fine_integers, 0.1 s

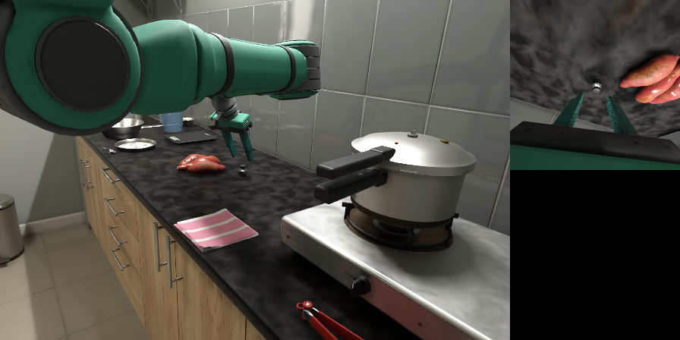R 80 812 920, 20 43 -88, -91 41 0, 58. Camera 297 -302 1256, -14 93 -32, 99 16 4
7959,81240,92002,-14631,22693,3684,5782

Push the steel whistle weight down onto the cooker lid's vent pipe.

7608,80839,92000,-14662,22755,3667,5782
